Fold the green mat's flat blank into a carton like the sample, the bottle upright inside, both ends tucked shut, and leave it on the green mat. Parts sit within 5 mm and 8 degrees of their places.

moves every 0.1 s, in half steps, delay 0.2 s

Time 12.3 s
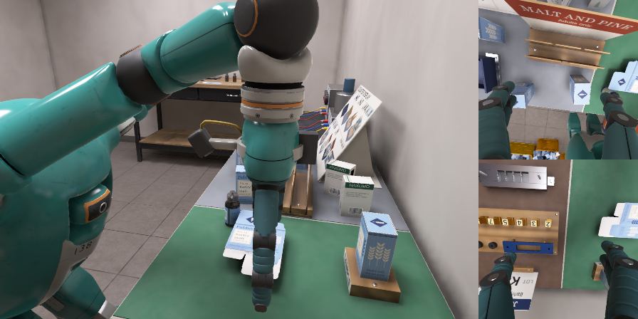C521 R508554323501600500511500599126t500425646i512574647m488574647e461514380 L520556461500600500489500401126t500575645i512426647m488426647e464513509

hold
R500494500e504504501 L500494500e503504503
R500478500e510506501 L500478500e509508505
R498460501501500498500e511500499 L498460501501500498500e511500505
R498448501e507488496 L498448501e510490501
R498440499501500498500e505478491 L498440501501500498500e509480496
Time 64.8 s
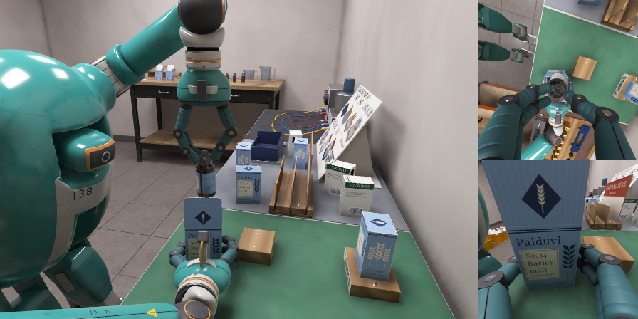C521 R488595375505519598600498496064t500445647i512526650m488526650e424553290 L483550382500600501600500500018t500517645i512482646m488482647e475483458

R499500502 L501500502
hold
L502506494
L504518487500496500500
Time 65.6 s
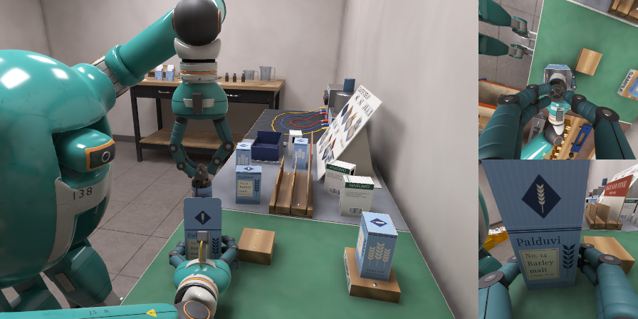C521 R488595375505519598600498496064t500445647i512526650m488526650e424553290 L483555377500600500600500502018t500517645i512482646m488482647e475486452

L502564501e512526493
L500566500e512528493
L501556498
L500556500
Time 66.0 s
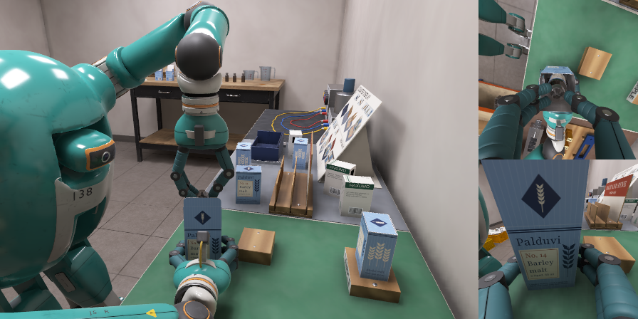C521 R488595375505519598600498495064t500445647i512526650m488526650e424553290 L483568377500600500600500502018t500517645i512482646m488482647e477491451

L500542500
L500534500
L500522500
hold
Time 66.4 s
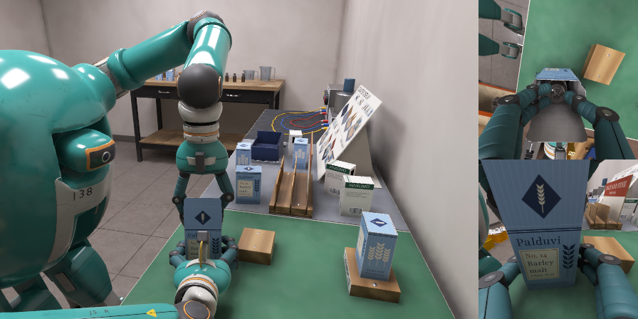C521 R488595375505519598600498496064t500445647i512526650m488526650e424553290 L483578377500600500600500502018t500517645i512482646m488482647e479496449

hold
hold
L500500500t500495498i500504499m500505498
Lt500499500i500500501m500500501
Lt500501500i500498500m500498500
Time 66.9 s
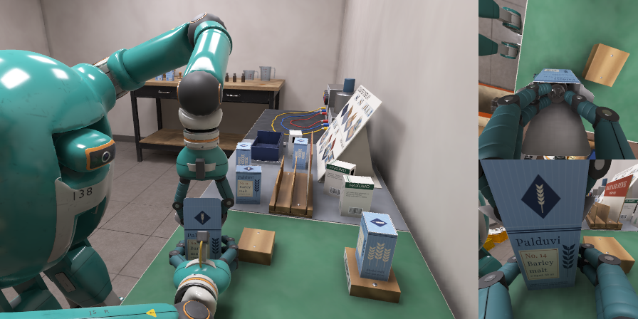C521 R488595375505519598600498496064t500445647i512526650m488526650e424553290 L483581377500600500600500502018t500517645i512482646m488482647e480497449

Lt500502500m500498500
hold
hold
Li500499500m500498500
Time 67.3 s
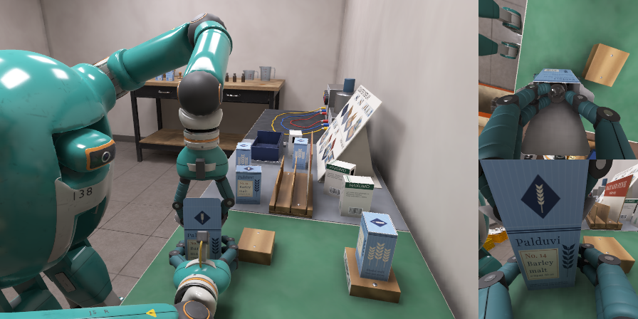C521 R488595375505519598600497495064t500445647i512526650m488526650e424553290 L483581377500600500600500502021t500519646i512481646m488481647e480497449

hold
L500488500
L500464500i500499500m500498500
L499444504i500501500
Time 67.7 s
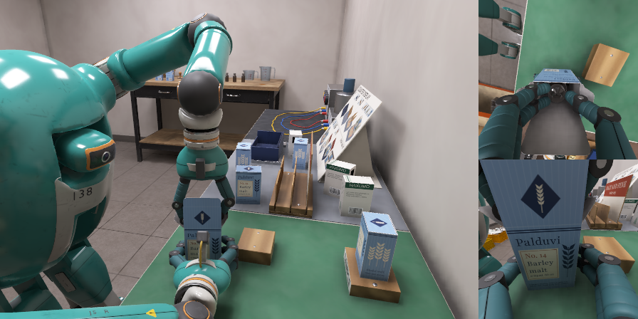C521 R488595375505519598600497495064t500445647i512526650m488526650e424553290 L483580377500600500600500502022t500519646i512480646m488481647e480497449

L499436512t500501500m500501500
L490446514m500501500
L477466508500504500500
L466482501498526499500
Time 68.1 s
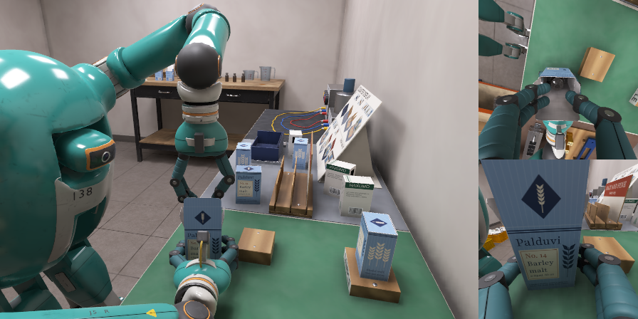C521 R488595375505519598600498495064t500445647i512526650m488526650e424553290 L483568379500600499600500502023t500520646i512481646m488480647e478492451

L463486498496558501500
L464488494494578498500
L467492486490586497500
L469494478491586495500
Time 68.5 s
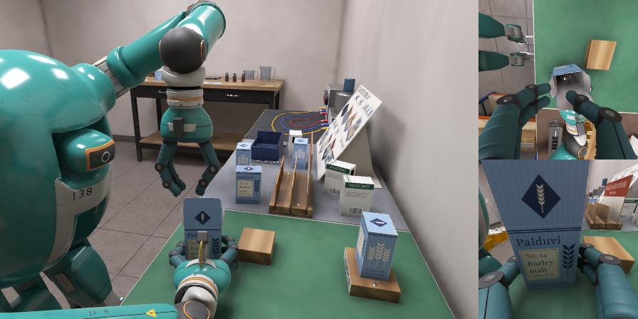C521 R488595375505519598600498496064t500445647i512526650m488526650e424553290 L476564379500600498598500481023t500521646i512481646m488480647e478489454

L472496473492586493500e503512490
L477504472492586493500
L480516475490586491500
L488530484492578491500
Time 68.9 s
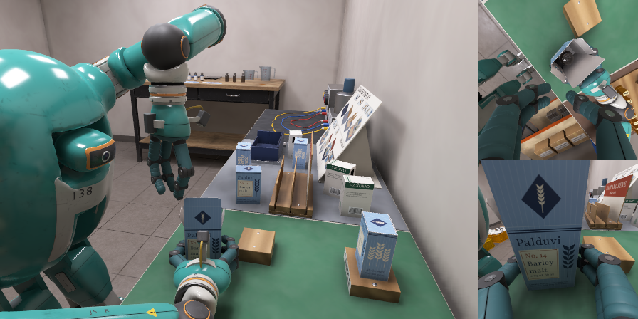C521 R488595375505519598600498496064t500445647i512526650m488526650e424553290 L470563375500600491566493425023t500521646i512481646m488480647e479492454

L496534493492568491500
L498530499494548492500
L499514502497522497500
hold
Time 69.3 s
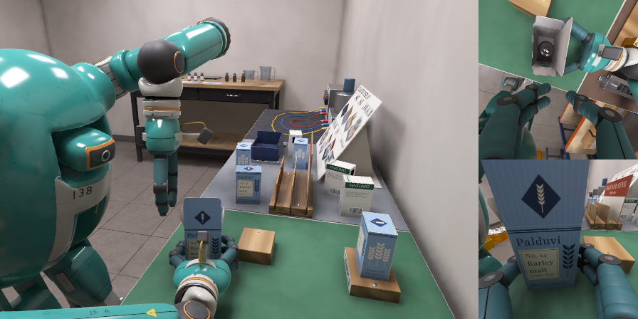C521 R488595375505519598600498496064t500445647i512526650m488526650e424553290 L466569371499599484508484402023t500521646i512481646m488480647e482499453

L500500500500500500500
hold
L498508499t500503500i500496500m500497500
L492524500501500498500
L504528499501500496500t500503500
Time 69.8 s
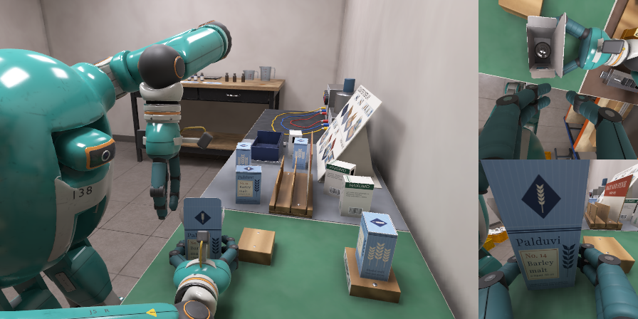C521 R488595375505519598600498496064t500445647i512526650m488526650e424553290 L466570371499599483503483401023t500521646i512481646m488480647e482501453

L535518500
L543494502
L526464503
L521442500494500498500
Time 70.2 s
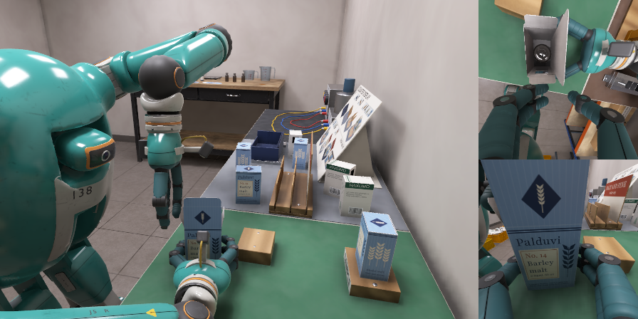C521 R488595375505519598600498495064t500445647i512526650m488526650e424553290 L469574371500599484502484401029t500524646i512477646m488477647e483503453

L535434495488500499500e498474529
L544446479481500501500
L543470452477500502500
L533494445480500498500
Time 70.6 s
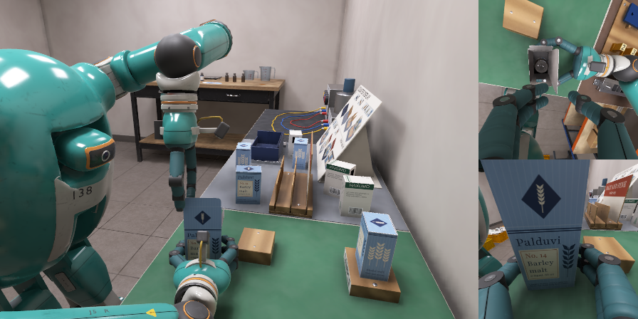C521 R488595375505519598600498496064t500445647i512526650m488526650e424553290 L476564370501598479502479402030t500524646i512477646m488477647e483499457

L514514467490500499500
L502516494496500499500
L498510520496500499500
L499506533496500501500
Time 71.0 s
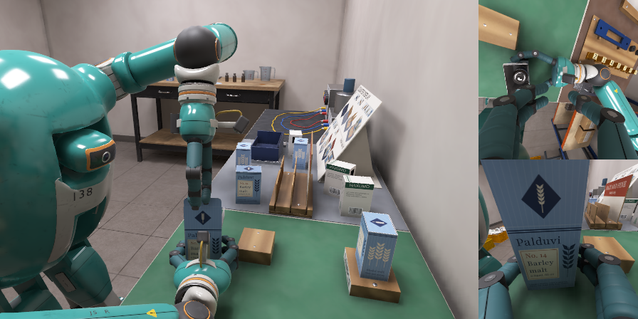C521 R488595375505519598600498496064t500445647i512526650m488526650e424553290 L482561361500594467502467406030t500524646i512477646m488477647e484502456

L500508535496500501500
L499508533496500499500
L498506535m500499500
L499508531
